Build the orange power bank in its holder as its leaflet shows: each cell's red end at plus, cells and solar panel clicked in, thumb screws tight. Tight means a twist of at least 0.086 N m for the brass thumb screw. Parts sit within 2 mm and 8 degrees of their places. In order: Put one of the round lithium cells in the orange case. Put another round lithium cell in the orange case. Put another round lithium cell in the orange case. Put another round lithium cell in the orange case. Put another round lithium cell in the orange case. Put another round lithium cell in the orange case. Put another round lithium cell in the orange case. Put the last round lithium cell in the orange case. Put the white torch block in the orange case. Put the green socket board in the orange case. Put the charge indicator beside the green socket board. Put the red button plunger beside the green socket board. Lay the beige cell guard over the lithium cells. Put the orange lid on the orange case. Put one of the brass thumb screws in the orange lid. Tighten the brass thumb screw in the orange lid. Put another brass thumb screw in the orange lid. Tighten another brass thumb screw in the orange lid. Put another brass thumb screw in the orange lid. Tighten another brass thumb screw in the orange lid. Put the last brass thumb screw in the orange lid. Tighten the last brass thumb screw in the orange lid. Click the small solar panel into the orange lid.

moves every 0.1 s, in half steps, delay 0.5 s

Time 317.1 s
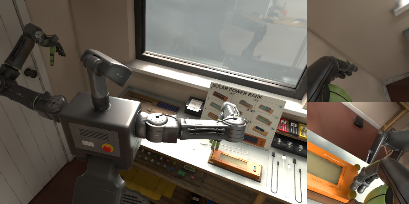C539 R590740456499600497442497418014t516535623i524561625m506567627r490543556l478542551e583665416 L363655539500600499477499403096t515512623i521394624m504394625r487393622l472396602e324655469

R506502494499506501500i500501500m500493499
R504502493m500494500
R503500497499504499500m500494500l500500501
R501498499t500502500m500499499
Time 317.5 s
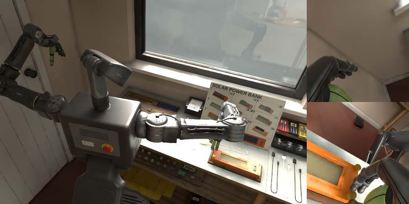C539 R590740456499600497442497418014t515534624i524560625m506565626r490542558l478541553e583665416 L362655539500600499477499403096t515512623i521394624m504394625r487393622l472396602e324655469

R501498499500508497500t501507498i499497499m500498497r500500499l500500499
R503498497500542497500t501511497i499494499m499496497r500500497l501500497
R503498497500580500500t501510497
R503498497500600500500i499495499r500500497l501501497
